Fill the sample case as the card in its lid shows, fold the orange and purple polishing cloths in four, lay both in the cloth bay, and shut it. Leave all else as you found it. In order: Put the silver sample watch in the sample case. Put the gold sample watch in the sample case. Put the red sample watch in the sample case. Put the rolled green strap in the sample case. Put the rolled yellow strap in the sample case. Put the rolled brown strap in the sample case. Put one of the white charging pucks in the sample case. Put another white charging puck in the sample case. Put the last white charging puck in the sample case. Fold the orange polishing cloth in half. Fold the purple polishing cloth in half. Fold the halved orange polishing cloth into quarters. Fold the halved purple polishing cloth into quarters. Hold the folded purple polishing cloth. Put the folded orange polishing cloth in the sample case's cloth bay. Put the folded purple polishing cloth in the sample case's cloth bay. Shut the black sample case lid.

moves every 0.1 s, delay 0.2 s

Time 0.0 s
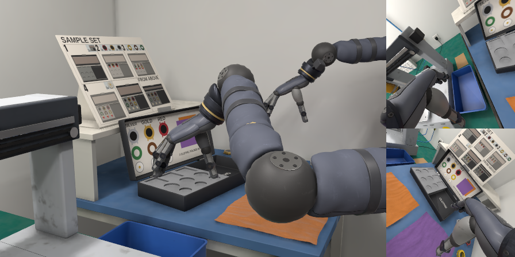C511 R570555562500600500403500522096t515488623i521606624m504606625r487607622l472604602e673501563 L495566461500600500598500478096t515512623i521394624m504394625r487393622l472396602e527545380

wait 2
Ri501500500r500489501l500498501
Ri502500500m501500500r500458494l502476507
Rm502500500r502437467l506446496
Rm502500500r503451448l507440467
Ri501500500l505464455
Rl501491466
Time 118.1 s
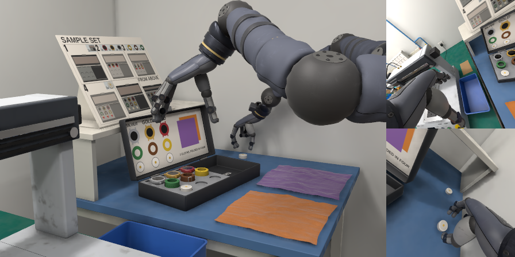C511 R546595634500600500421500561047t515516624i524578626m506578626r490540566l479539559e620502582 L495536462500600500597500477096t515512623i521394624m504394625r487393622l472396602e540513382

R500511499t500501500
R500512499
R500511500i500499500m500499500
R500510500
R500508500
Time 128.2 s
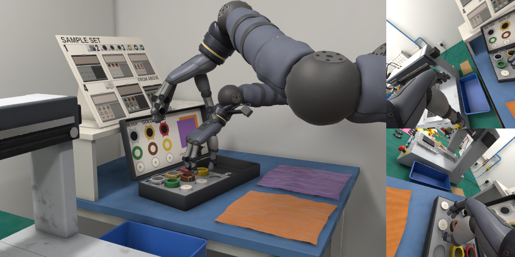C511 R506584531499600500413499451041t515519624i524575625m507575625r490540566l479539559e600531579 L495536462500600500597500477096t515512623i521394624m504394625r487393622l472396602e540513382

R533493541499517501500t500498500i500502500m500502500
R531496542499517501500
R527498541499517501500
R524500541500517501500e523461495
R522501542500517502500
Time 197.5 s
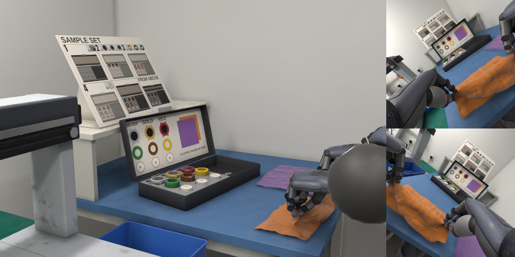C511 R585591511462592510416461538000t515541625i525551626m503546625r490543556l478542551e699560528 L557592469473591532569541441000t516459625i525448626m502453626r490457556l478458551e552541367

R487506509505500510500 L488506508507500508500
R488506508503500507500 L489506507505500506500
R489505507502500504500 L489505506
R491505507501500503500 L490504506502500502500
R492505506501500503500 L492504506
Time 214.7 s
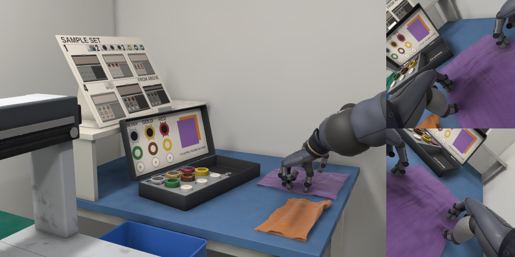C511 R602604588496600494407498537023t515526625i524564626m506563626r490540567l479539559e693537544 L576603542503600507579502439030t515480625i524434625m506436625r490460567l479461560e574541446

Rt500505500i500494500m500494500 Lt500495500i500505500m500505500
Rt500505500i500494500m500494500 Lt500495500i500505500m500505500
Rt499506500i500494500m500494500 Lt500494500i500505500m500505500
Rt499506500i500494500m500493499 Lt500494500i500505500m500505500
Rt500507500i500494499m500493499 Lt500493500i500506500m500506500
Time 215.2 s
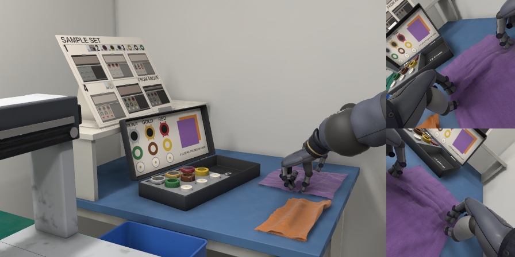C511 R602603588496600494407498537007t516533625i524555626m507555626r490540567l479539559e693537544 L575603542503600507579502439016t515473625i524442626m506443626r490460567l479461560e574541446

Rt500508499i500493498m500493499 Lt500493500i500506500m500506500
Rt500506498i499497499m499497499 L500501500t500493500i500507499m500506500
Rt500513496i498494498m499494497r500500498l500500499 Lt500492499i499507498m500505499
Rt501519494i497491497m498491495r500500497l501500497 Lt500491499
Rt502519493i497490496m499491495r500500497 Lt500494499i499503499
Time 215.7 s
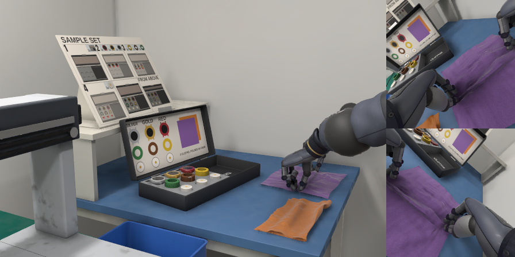C511 R602603588496600494407498537000t515537625i524550626m507549626r490540566l479539559e693537544 L575603542503600507579502439002t515466626i525448626m507450626r490460567l479461560e574541446

Rr500500497l501501497 Lt501488496i498505498m499506497r500500498l500500499
Rr500500497 Lt501482494i497508497m498509496r500500497l500500497
Rm498493496r500500497l500500498 Lt502479492i497510496m498511494r500500497
Rr500500497l500500498 Lr500500497l501500497
Rl500500498 Lr500500497
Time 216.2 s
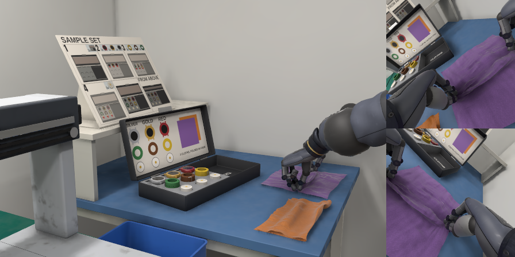C511 R602604588496600494407498537000t516542624i524548625m507546624r490540562l479540555e693537544 L575603542503600507579502439000t515463625i524452625m506452626r490460564l479461558e574541446

Rr500501497l500501498 Lr500500497l501500498
Rl500501498 Lr500500497l500500498
Ll500500498
Rr499501499l500501499 Lt502488495i496506497r500499497l500500498
Ll500499498
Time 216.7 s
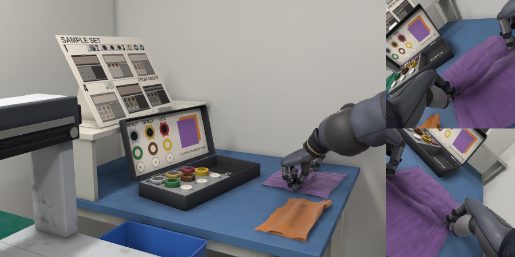C511 R602604588496600494407498537000t516543624i524548625m506545624r490541558l479541552e693537544 L575603542503600507579502439000t515455623i525454624m505456624r490460560l479461554e574541446

Rr500501499
Rr500501499 Li497509497r499499499l500499499
Ll500499499
Rr500501499 Lr500499499
Lr500499499l500499499
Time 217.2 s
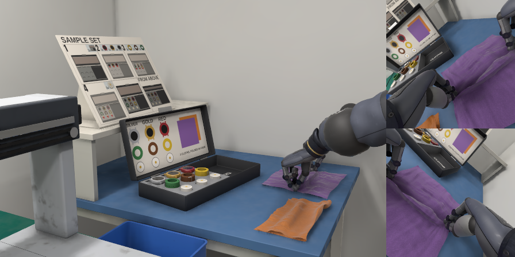C511 R602604588496600494407498537000t516543624i524548625m506545624r490542556l478541551e693537544 L575603542503600507579502439000t515455623i523452625m505456624r490459557l479460552e574541446

Lr500498499
R500499500 L500499499
R500496500 L500497499
R500493500 L500494500
R500491500 L500491500
R500489500 L500489500
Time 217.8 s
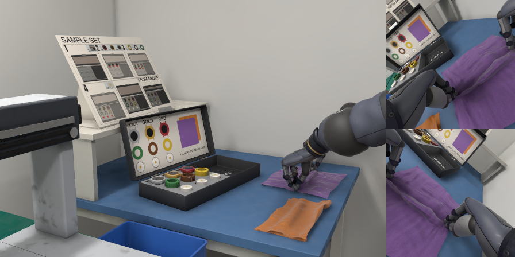C511 R602602588496600494407498537000t516543624i524548625m506544624r490543556l478541551e693537545 L575602542503600507579502439000t515455623i523452625m505456624r490457556l478458551e574541446

R499488499 L500488500t502488495
R500489499 L500489500
R500491500t500503499i499499499m500504500r500500501 L500491500
Ri499500499r500499503l501499503 L500495500t502491497i499504498m501500498
R500498500t500506498i498498499m500501500r500499504l501499504 Lr500500501l500500501
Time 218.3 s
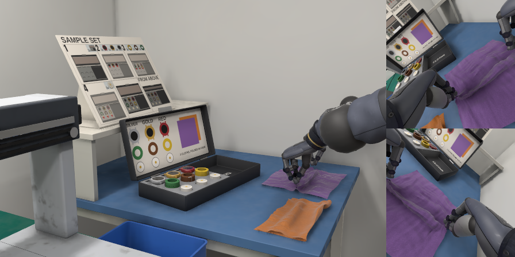C511 R602597588496600494407498537000t516543624i524548625m506546624r490543556l478541551e695535546 L576597542503600507579502439000t515455623i523452625m505456624r490457556l478458551e572539446

Rt500510497i498497498m500498499r500500501l500500501 Lt501492497i498504498
Rt500504499i500499499m500501500r500501498l500501498 Lt500500499i499501500m501498501r500500499l500499500
Rt500501499i501501500m500502501r500500499l500500499 Lt499504500i500499500m500497501r500501501l501501501
Rt499501499m500502501r500499502l501499502 Lt499502500r500501503l501501503
Rr500499504l501499503 Lt498502500
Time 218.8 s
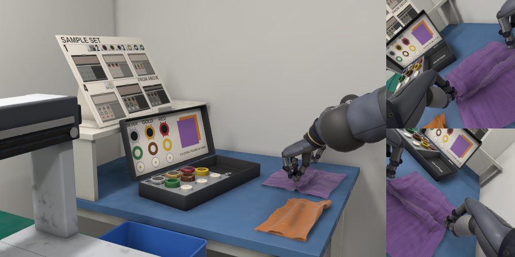C511 R602596588496600494407498537000t515542624i524549625m506548624r490542558l478541552e695534546 L575596542503600507579502439000t516455622i524450626m506454623r490457556l478458551e572539446

Rt499503499i500501500m500501500 Lt499501500i501499500m500497502l500501502
Rt499502499i501504501 Lt499502500i502496502m499497502r500501501l501501501
R500500498t499496500i502509502m500508502l500500501 L501500500t499508501i503490503m499490503r500500502l500500501
R499500497499501500500t499484501i502518502m500517502r500499503l500500502 L502500501501499499500t499519502i503483502m499482503r500501504l500500503
R500500496498501501500t499477501i501524501m500520502r500498503 L502500501t499525501i501479500m500480501r500501505l500500503
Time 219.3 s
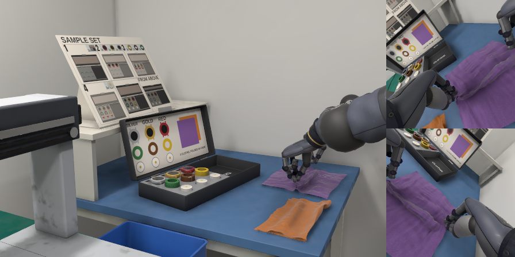C511 R602596588496600494407498537000t515541624i524550626m506550625r490541562l479540556e695534546 L576596542503600507579502439000t515458622i526447627m505450625r490459560l479460555e572539446

R500500495498501501500t500481500m500518500r500499503l500500502 L503500501501499499500i499487498m501481499r500502504
R500500495498501500500i499512498m500512499r500500502l500500502 L503500501501499499500i498489499r500500502l500500502
R499500495498501500500t500497500i499505499 L504500501502499499500t500503500i498495499m501494500r500500501
R499500495498502501500i499502499l500499501 L503500502502498498500
R500500494t501501500i499499500m501500500 L503500502l501501501
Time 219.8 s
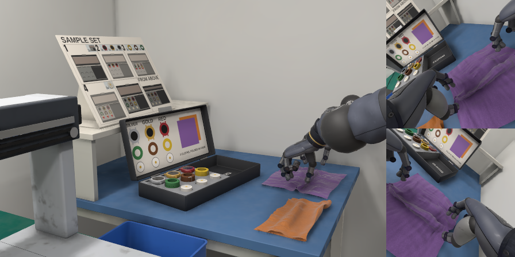C511 R601596586495599491408499539043t514518624i524576626m506575625r490540566l479540559e696535546 L577596543504599509581502441043t514482623i525425626m505424626r490460566l478460559e573540446

R500500495499501500500 L503499501501499499500t500499501i499500500m500501500
R500500495498501500500 L504500501501499499500
R500500496 L503500501501499499500t501499501i499501500
R500501496499501500500e502497501 L502500501501499499500m501501499
R500503498 L501503501e499497501
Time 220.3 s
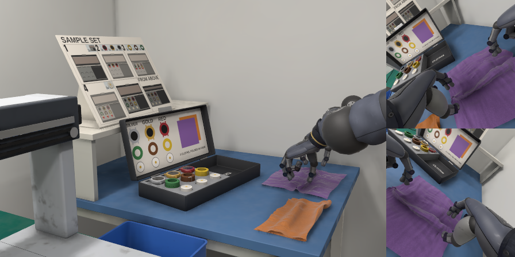C511 R601596583494599488409499541041t515519624i523575626m507575625r490540566l478539559e697535545 L579596544507599511582501443042t515482625i524425626m506425626r490460566l479461560e574540446

R500506499 L500507500e498496502
R500509500 L500509500e499496502
R500510500 L500510500e501498501
R500510500 L500509500e502500501
R500509499 L500509499
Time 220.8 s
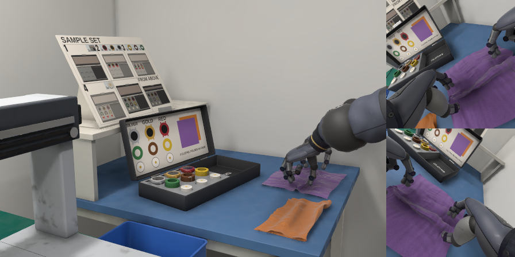C511 R601600582494599488409500541041t515519624i523575626m507575625r490540566l478539559e696536545 L579600544507599512582501443041t515481625i524425626m507426625r490460566l479461560e574539447

R499507500 L500507499
R499505500 L500506500
R500503500 L500503500
hold
hold
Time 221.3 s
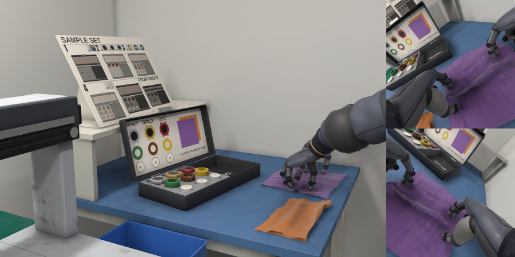C511 R601603582494599488409500541041t515519624i523575626m507575625r490540566l478539559e695537544 L579603544507599512582501443041t515481625i524425626m507426625r490460566l479461560e575540447

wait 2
Rt500505500i500494500m500495500 Lt500494500i500506500m500504501
hold
Ri500494500m500495500 Lt500494500i500506500m500505500
Rt500504500i500494500m500495500 Lt500494500i500506500m500506500
Rt500504500i500494500m500495500 Lt500495500i500506500m500506500
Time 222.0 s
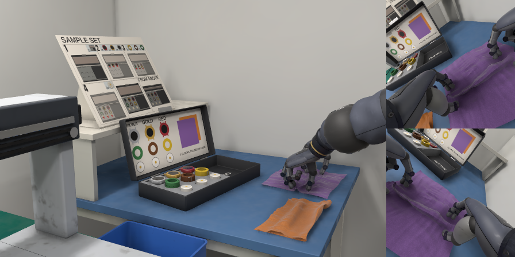C511 R601603582494599488409500541031t515523624i523569626m507570625r490540566l478539559e695537544 L579603544507599512582501443031t515476625i524431626m507429626r490460566l479461560e575540447

Rt500504500i500493500m500495500 Lt500494500i500506500m500506500
Rt500504500i500493500m500495500 Lt500495500i500506500m500506500
Rt500504500i500493499m500495500 Lt500494500i500506500m500506500
Rt500505500i500493499m500495500 Lt500494500i500506500m500506500
Rt500505500i500494500m500495500 Lt500494499i500507499m500506499
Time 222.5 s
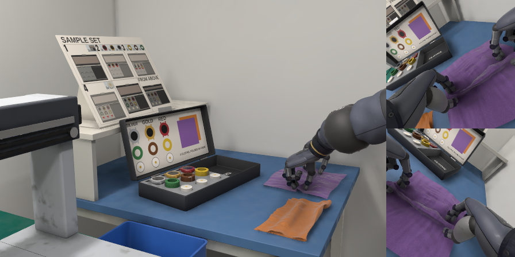C511 R601603582494599488409500541016t515529624i524558626m507562625r490540566l478539559e695537544 L579603544507599512582501443013t515467625i524441626m507439626r490460566l479461560e575540447

Rt500505500i500495500m500495500 Lt499494499i500507499m500506499
Rt500505500i500495500m500495500 Lt499495500i500506500m500506500
Rt500505500i500494499m500495500 Lt500496500i500505500m500505500
Rt500505500m500495500 Lt500494500i500506499m500506500
Rt500506500m500494500 Lm500507499
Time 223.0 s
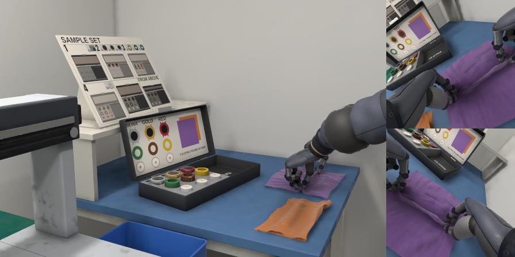C511 R601603582494599488409499541001t515536625i524550626m507554626r490540566l478539559e695537544 L579603544507599512582501443000t515462625i524449626m507447626r490460566l479461560e575540447

Rt500506499m500494499 Lt500491497i498504498m499504498
Rt500508499 Lt501482494i497508497m498507496r500499498l500500498
Rt500507498i499497499 Lt502476491i496511496m498510494r500500497
Rt501514496i498494498m499494497r500500498l501500499 Lt502476491l501500497
Rt502520493i496491496m498490495r500500497l501500497 Lm500510495r500500497
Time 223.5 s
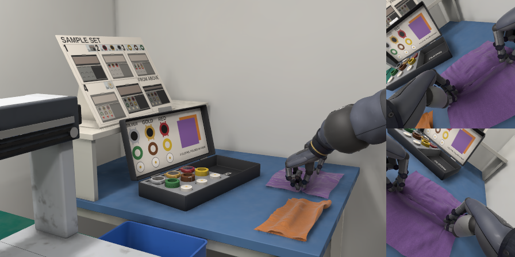C511 R601603582494599488409499541000t515538626i525549625m507551626r490540566l478539559e695537544 L579603544507599512582501443000t515463626i525451625m506449626r490460564l479461558e575540447

Rt502521492i496490496m498489494 Lr500500497l501500497
Rr500500497l501500497 Lr500500497
Rr500500497 Lr500500497l500500498
Rl500500498 Lr500500497l500500498
Rr500500497l500500498
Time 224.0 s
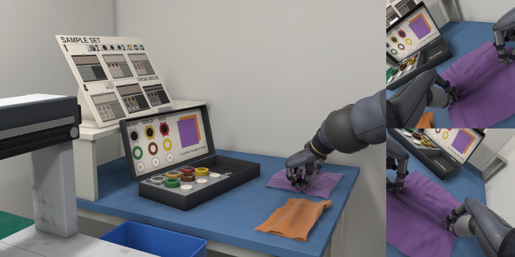C511 R601603582494599488409499541000t514539625i524548625m507550626r491540561l480539555e695537544 L579603544507599512582501443000t516463626i526451625m508450626r491460560l479461554e575540447

Rl500500498 Lr499499498l500499498
Rr499501497l500501498
Ll500499499
Rl500501499 Lr500499499l500499499
R500499500r500501499l500501499 L500500500
R500498500 L500498500r500498499l500499499
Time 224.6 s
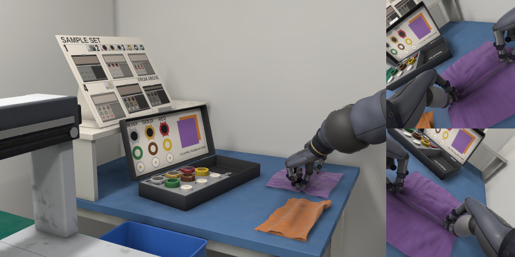C511 R601603582494599488409499541000t514539625i524548625m507550626r490541557l479540552e695537544 L579603544507599512582501443000t516463626i526451625m508450626r490459557l479459551e575540447

R500495500r500501499l500501499 L500495500
R500492500r500502499 L500492500
R500489500 L500489500
R500487500 L500487500
R499485500 L500486500
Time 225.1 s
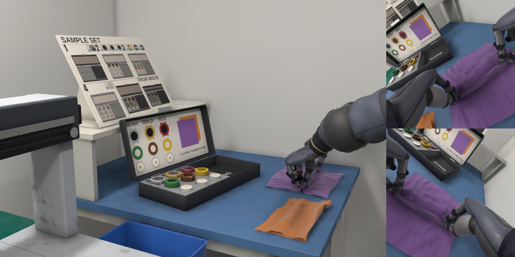C511 R601600582494599488409500541000t514539625i524548625m507550626r490543556l478542551e696536545 L579600544507599512582501443000t516463626i526451625m508450626r490457556l478458551e574539447

R500485500 L499486500
R500487500 L500487500
R500489499 L500488500
R500491499 L500491500
hold
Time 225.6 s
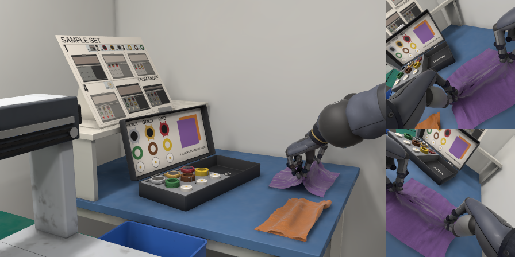C511 R601593582494599488409500541000t514539625i524548625m507550626r490543556l478542551e698534546 L579593544507599512582501443000t516463626i526451625m508450626r490457556l478458551e572537447

hold
hold
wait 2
R499493501 L499493500
R497487502 L497487501
R495481503 L495482502e494488502
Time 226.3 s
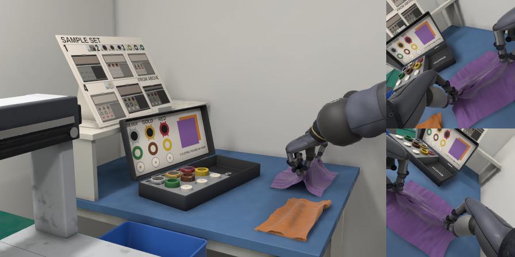C511 R601592582494599488409500541000t514539625i524548625m507550626r490543556l478542551e698533547 L579592544507599512582501443000t516463626i526451625m508450626r490457556l478458551e571536447

R494481503 L494481502
R492479504499500500500 L492480503
R491481505 L490481504500500499500
R488481506 L488482505
R487483507 L487483506
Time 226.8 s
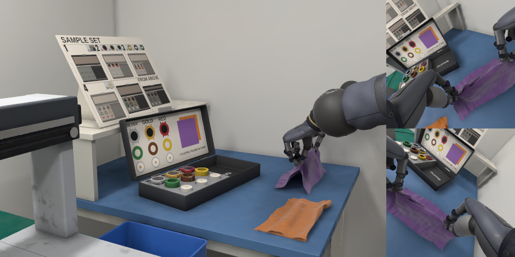C511 R598582584494599487409500541000t514539625i524548625m507550626r490543556l478542551e694529548 L576582546507599512582501443000t516463626i526451625m508450626r490457556l478458551e569530448

R486484507 L486485507
R486487508 L485486507
R486489507 L486489507
R488491506 L488492506
R493495504 L492495503
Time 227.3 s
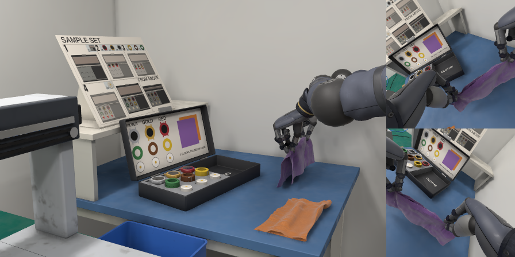C511 R591574588494599487409500541000t514539625i524548625m507550626r490543556l478542551e685526548 L569574549508599512582500443000t516463626i526451625m508450626r490457556l478458551e568526450

hold
hold
hold
R500500500
hold
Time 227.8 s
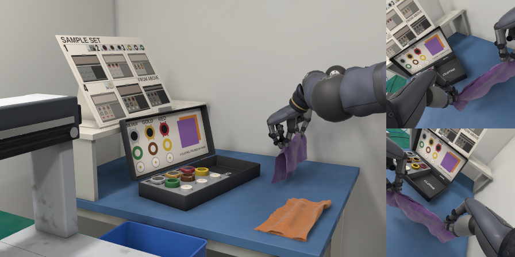C511 R588572590494599487409500541000t514539625i524548625m507550626r490543556l478542551e683525548 L566572550508599512582500443000t516463626i526451625m508450626r490457556l478458551e568525450

hold
hold
hold
hold
hold
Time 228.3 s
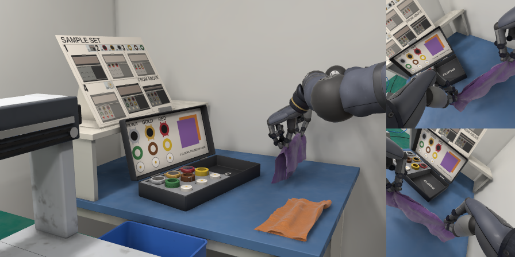C511 R588572590494599487409500541000t514539625i524548625m507550626r490543556l478542551e682525548 L566573550508599512582500443000t516463626i526451625m508450626r490457556l478458551e568525450

hold
hold
hold
hold
hold
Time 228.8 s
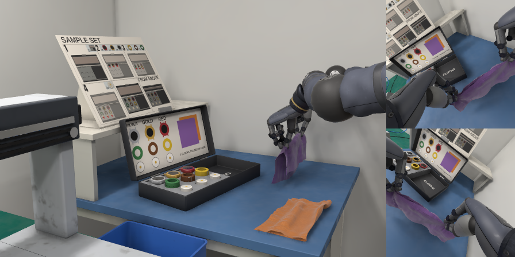C511 R588572590494599487409500541000t514539625i524548625m507550626r490543556l478542551e682525548 L566573550508599512582500443000t516463626i526451625m508450626r490457556l478458551e568525450

R507498496501500500500e512497503 L507498495
R514496491502500500500 L514496490502500500500
R520494487503500501500 L519495486503500501500
R522495484503500501500 L522495485503500501500e491503490
R524496483503500501500 L524495484503500501500e492502491
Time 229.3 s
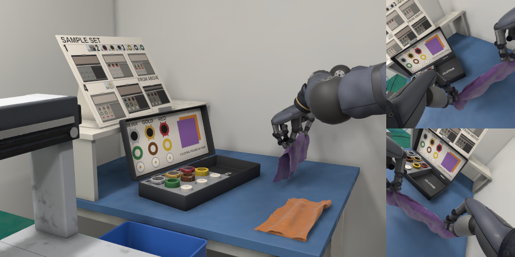C511 R593571586494599490409498541000t514539625i524548625m507550626r490543556l478542551e691524549 L571571547507599514582502443000t516463626i526451625m508450626r490457556l478458551e566526447

R525498483503500501500 L525497483503500500500
R528499482502500500500 L527499481503500499500
R529500480502500499500 L530501480502500498500
R530502479502500498500 L530502480502501498500
R528504481502500498500 L528505481502501497500e499508494
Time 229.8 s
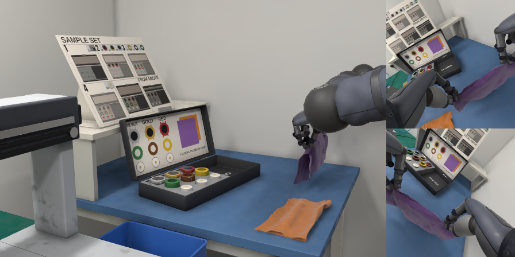C511 R607570577493600495409495542000t514539625i524548625m507550626r490543556l478542551e710524549 L585570538508598520583505444000t516463626i526451625m508450626r490457556l478458551e563530443

R522510486501500497500 L521511486501500497500
R513517492500500497500 L513517492499500497500
R501519499 L501518499498500498500
R491516505498500498500 L491515505498500499500
R482510509 L483511509498500499500
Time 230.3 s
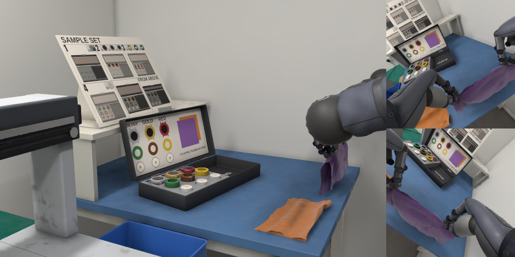C511 R616576571497600497409498542000t514539625i524548625m507550626r490543556l478542551e718524547 L594576532512597521583502444000t516463626i526451625m508450626r490457556l478458551e564535440

R479506510 L479506510
R486503506 L485502507
R495500502500500500500 L494500502
hold
R501499500
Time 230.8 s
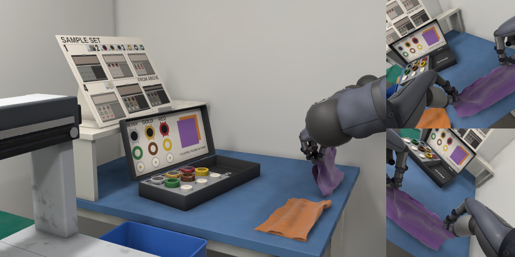C511 R609579574498600495409500542000t514539625i524548625m507550626r490543556l478542551e710527548 L587580536513597519583500444000t516463626i526451625m508450626r490457556l478458551e564535440

hold
hold
hold
hold
hold
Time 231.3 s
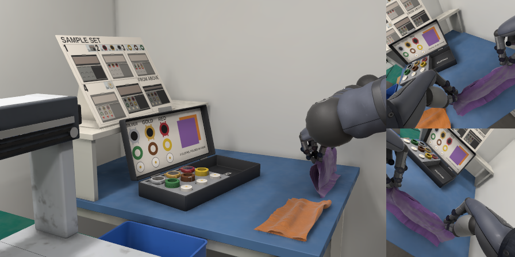C511 R609579575498600495409500542000t514539625i524548625m507550626r490543556l478542551e710527548 L587579536513597519583500444000t516463626i526451625m508450626r490457556l478458551e564535440

hold
hold
R495504503499500500500e493498502 L495504503499500500500
R490508506498500500500 L490508506498500500500
R485511508497500500500 L486511508497500500500
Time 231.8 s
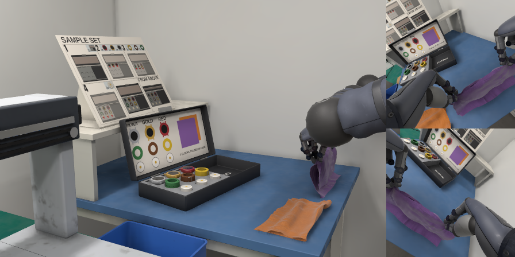C511 R609580575498600495409500542000t514539625i524548625m507550626r490543556l478542551e709526548 L586580536513597518583500444000t516463626i526451625m508450626r490457556l478458551e564535440

R484514509497500499500 L484513509497500500500
R483515510497500499500 L483515509497500500500e504497506
R482516510497500499500 L483516509497500500500
R481517510497500499500 L482517510497501499500
R481518510497500499500 L482519510496501499500
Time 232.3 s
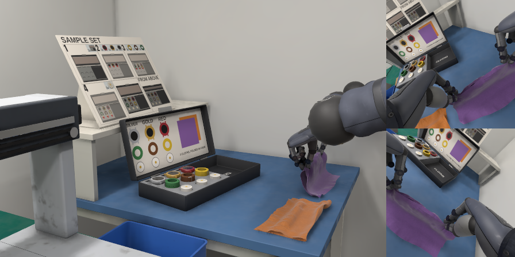C511 R600587580499599489409504542000t514539625i524548625m507550626r490543556l478542551e697530548 L578587540513598513583497444000t516463626i526451625m508450626r490457556l478458551e566534443

R482518511497500498500 L481518510496500499500
R482517511498500498500 L483517510497500499500
R483516510498500498500 L483516509498500498500e510495512
R484514509499500498500 L484514508499500498500e508492513
R485511508500500498500 L485510508499500498500e510494512
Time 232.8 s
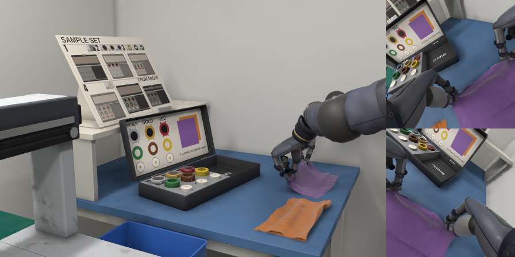C511 R591597585503598483409510541000t514539625i524548625m507550626r490543556l478542551e678533544 L569597546516599506582490443000t516463626i526451625m508450626r490457556l478458551e572534449

R488509506500501498500 L487509507e512498511
R493505504 L493505504
hold
hold
L500500499
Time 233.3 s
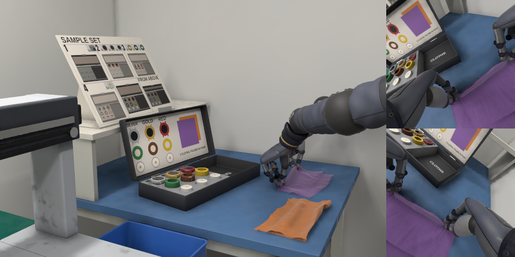C511 R585601588505598482410512541000t514539625i524548625m507550626r490543556l478542551e665532539 L563601549518598505582488443000t516463626i526451625m508450626r490457556l478458551e576532453

hold
hold
hold
hold
Lm497508495
Rt502512495i499497499m499497497r500499502l500499501 Lt500484494i497503498m498502497r500501502l500501501
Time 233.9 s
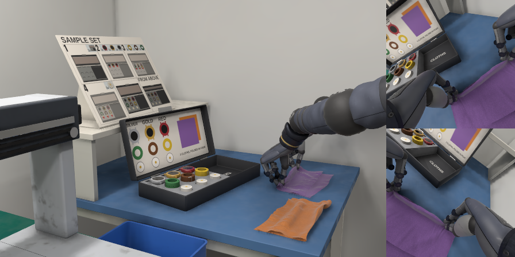C511 R586601588505598482410512542000t514539625i524548625m507550626r490543556l478542551e665532539 L563601549518598505582488443000t516463626i526451625m508450626r490457556l478458551e576532453

Rt501497499i501510502m499509499r500499504l501498506 L500499500t500500498i499492501m499490500r500501503l501501503
Rt501487500i501518501m499516500r500497507l501498505 Lt500512498i499483500m500483500r500502508l501502507
Rt501484500i500518501m500517500r500498507l500499503 Lt501514499i501482501m500483501r500501505l500501505
Rt500488500i499513499m500510500l500500502 Li500486498m500490500
Rt500496500i499506499 Lt500505500m500497500r500500502l500500502
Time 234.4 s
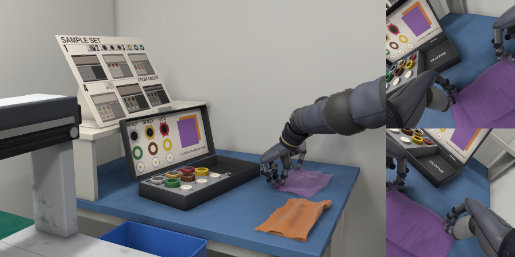C511 R586601588505598482410512542019t515529625i525563627m506565626r490540563l479539556e665532539 L563601549518598505582488443019t515470624i524438626m506435625r490460563l479461557e576532453

Rr500500502l500500502 Lt500501500i499498499
Rl500500502 Lr500500502
Lr500500502l501500501
Rl501500501
hold
R500499500 Ll500500501
hold
